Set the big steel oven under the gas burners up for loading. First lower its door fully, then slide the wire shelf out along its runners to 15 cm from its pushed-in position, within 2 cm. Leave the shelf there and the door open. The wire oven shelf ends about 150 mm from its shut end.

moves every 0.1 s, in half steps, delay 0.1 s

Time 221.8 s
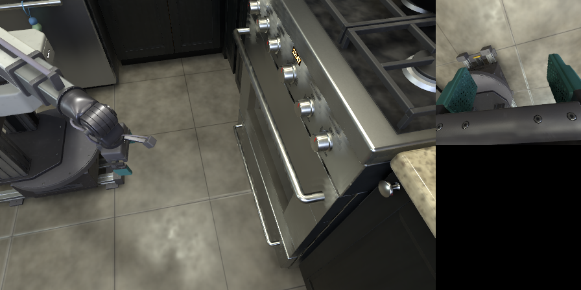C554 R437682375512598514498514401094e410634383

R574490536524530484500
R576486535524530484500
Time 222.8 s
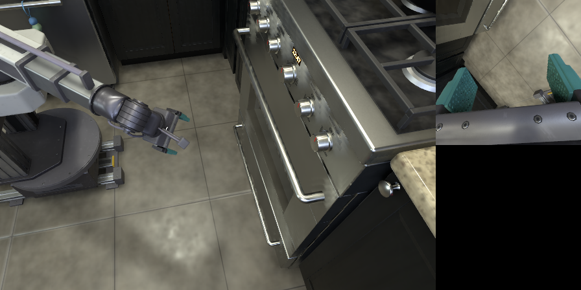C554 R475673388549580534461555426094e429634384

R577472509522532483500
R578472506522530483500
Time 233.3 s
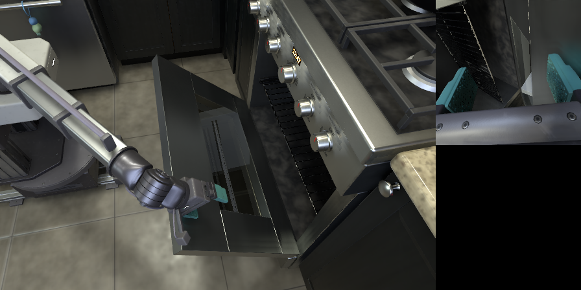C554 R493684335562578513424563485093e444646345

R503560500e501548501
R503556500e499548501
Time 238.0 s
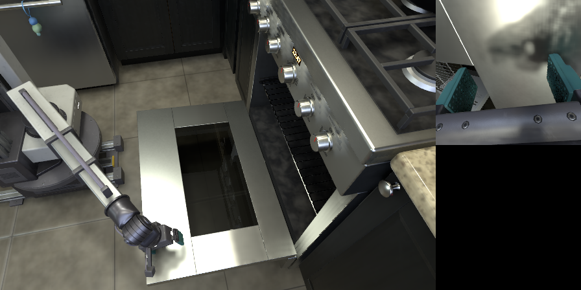C554 R459750331534594507408535481094e426704347

R600474577508500466500
R600470580506500465500
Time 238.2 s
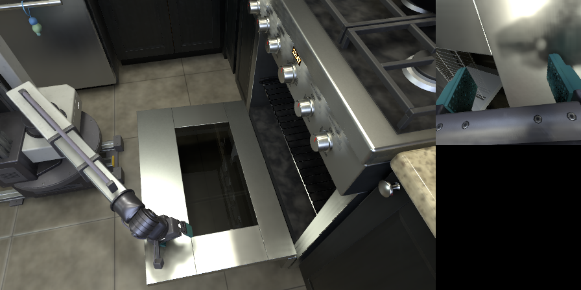C554 R469748338544589509412545482094e430704352

R597470580506500468500
R594468582506500468500
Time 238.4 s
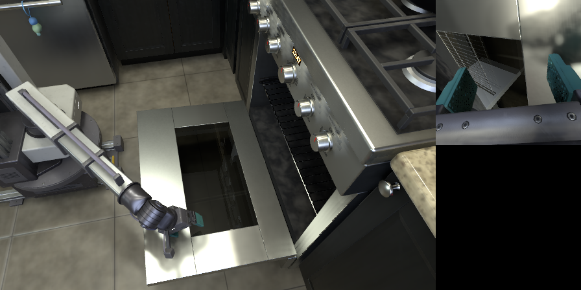C554 R481744348556582511419557484094e434704358

R594468585506498471500
R591466585506498471500
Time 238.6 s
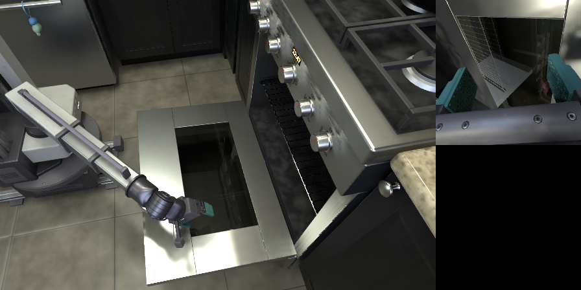C554 R490742356563576513425565485094e438704364

R591466585506500473500
R590466586506500473500
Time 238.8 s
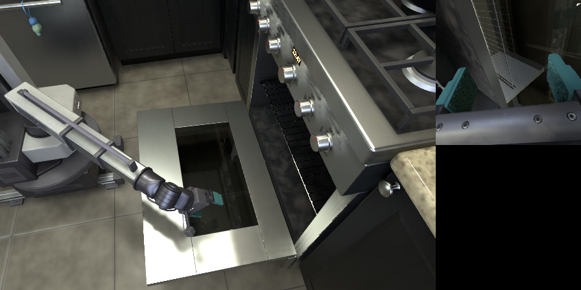C554 R498738365570570514431571486094e443704371

R588466588506500473500
R587466589506500473500
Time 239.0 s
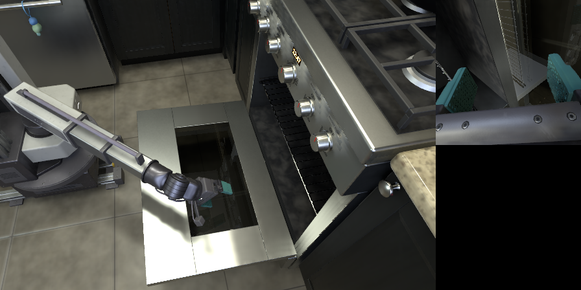C554 R507735373575564515437577487094e448704377

R585466590504500475500
R584466589506500476500
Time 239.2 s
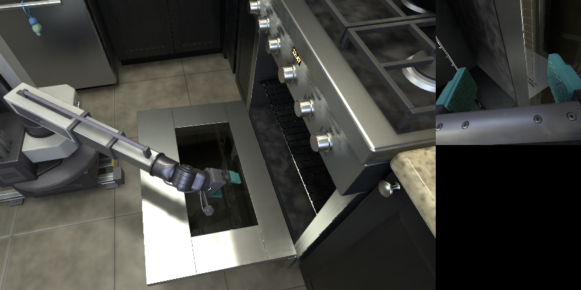C554 R515732382580557516444582488094e454704385

R582468590504500478500
R581468591506500479500
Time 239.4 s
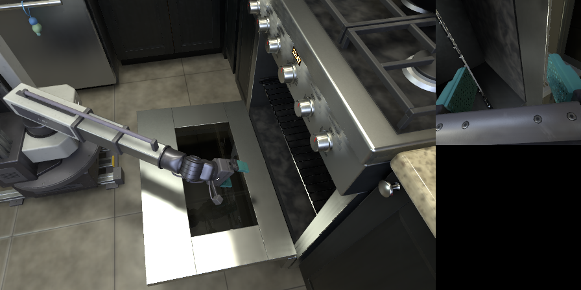C554 R521730388583552517449585490094e459704391

R581470594504500480500
R577472590503500482500
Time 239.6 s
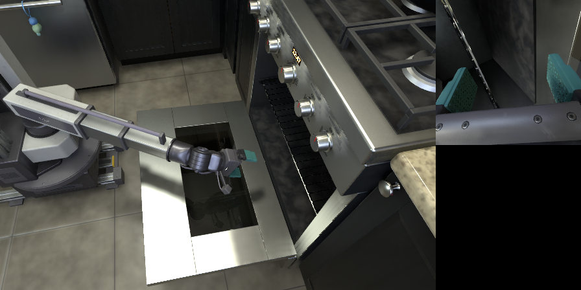C554 R529727397587547518454589491094e465704399

R563476578502500485500
R549482561504500489500
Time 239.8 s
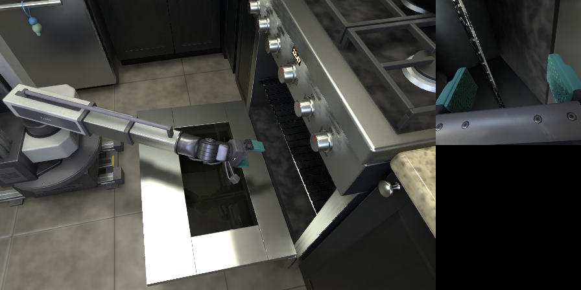C554 R537725406589541518459591491094e470704406

R528490534
hold
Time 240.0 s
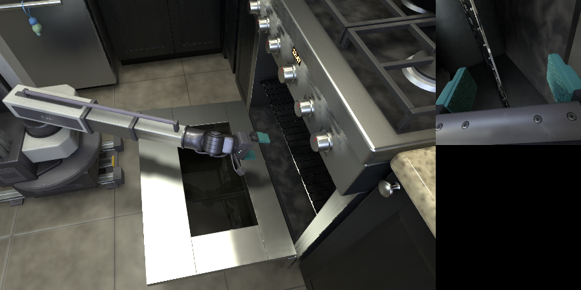C554 R541723412590538518462592492094e473704409

hold
hold
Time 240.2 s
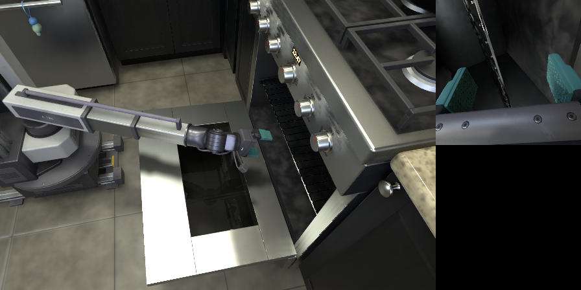C554 R541723412591538518463593493094e473704409

hold
R522500504500500500460
R546502510500500500460
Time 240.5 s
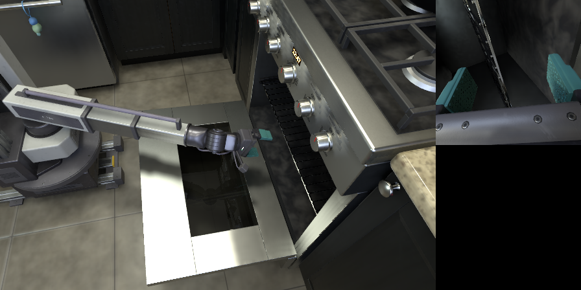C554 R542723412591538518463593493094e474704409

R574504515499500501460
R587504517
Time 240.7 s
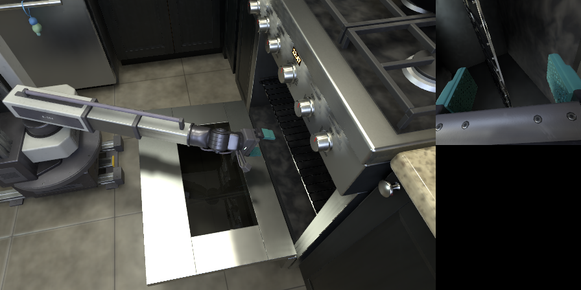C554 R549723414590539518462592492094e481704410

R588504518500500503500
R580502518501500501460
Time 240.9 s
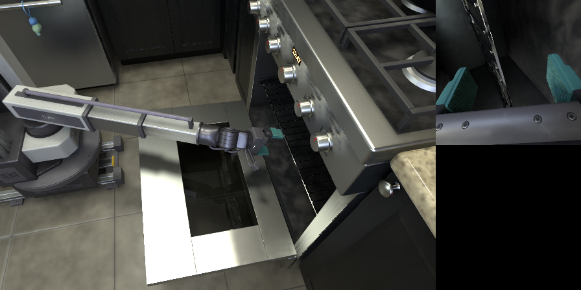C554 R556723415590539518462592492084e490704412

R562502512500500500460
R545502508499500501460
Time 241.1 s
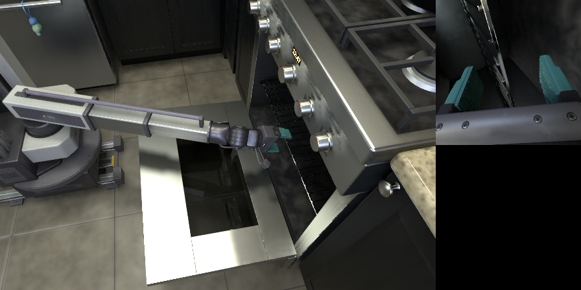C554 R565724417590540518461592492062e497704413

R524500506500500500460
R510500502500500500460
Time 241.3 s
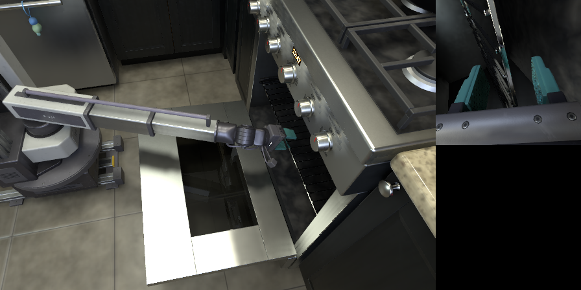C554 R568724418590540518461592492048e500704413

R500500500500500500460
R499500499500500500465
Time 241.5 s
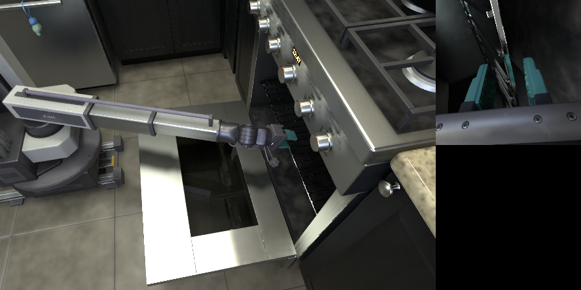C554 R568724418590540518461592492026e500704413

hold
hold
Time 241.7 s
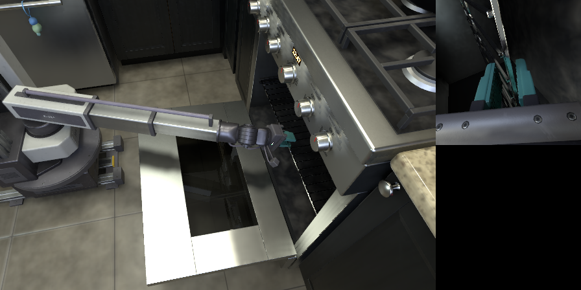C554 R568723418590539518462592492019e500704413

R482504497
R462504493
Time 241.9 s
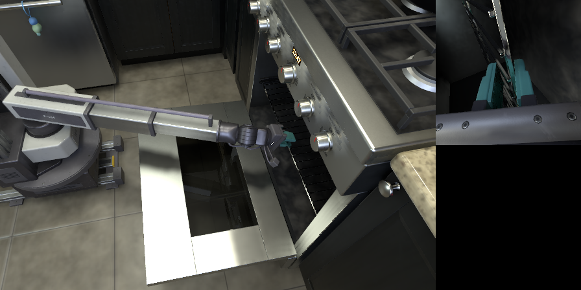C554 R568723418590538518462592493019e499704413

R433504487
R413504483
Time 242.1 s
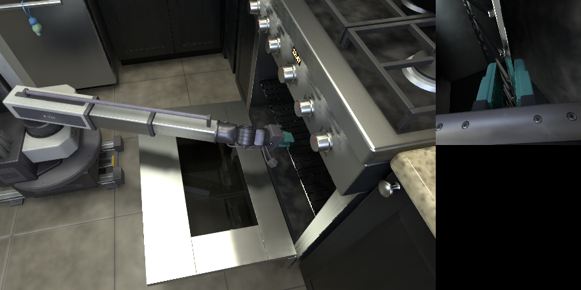C554 R565723417591538518463592493018e494704413

R399504480
R398504478
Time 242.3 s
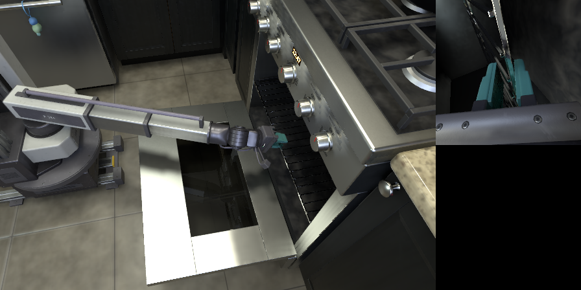C554 R556723415591538519463593493018e485704411

R398504478
R402504480
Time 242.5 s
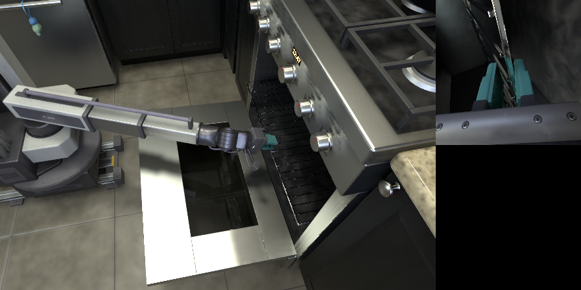C554 R547723414591538519463593493018e476704410

R418504482
R437504486
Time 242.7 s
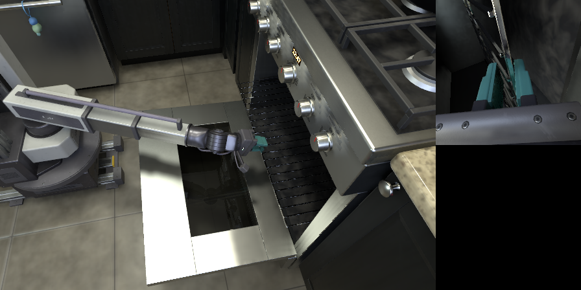C554 R538723412591538519463593493018e468704409

R462504491
hold
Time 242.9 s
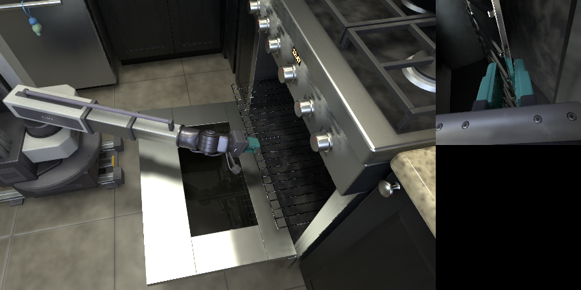C554 R532723411591538519463592493018e464704408

hold
hold
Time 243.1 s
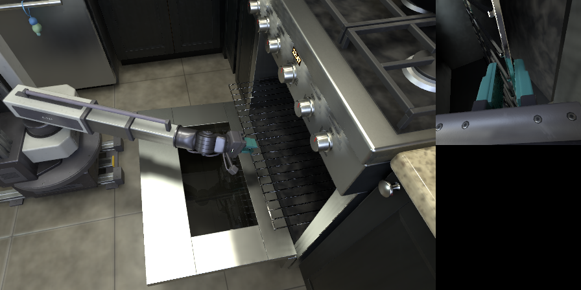C554 R532723411591538519463592493018e464704408

R495504497498500504540
R497504497498500504540
R497504497498500504540
R497502497498500504540
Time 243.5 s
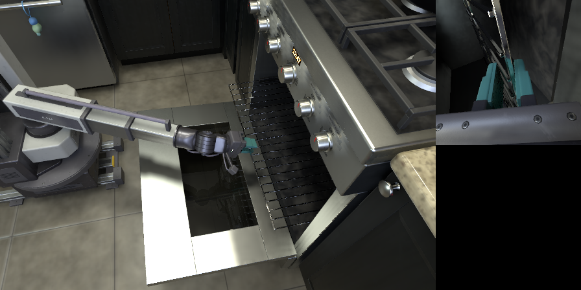C554 R532723411591538519463592493018e464704408

R497502497500500503540
R499504499500500503540
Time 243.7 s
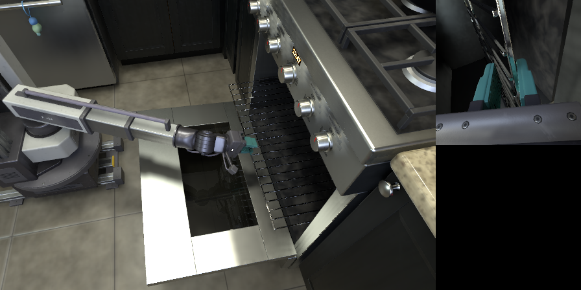C554 R532723410590538519462592493033e464704408

R500502500500500500540
R497500500499500499540
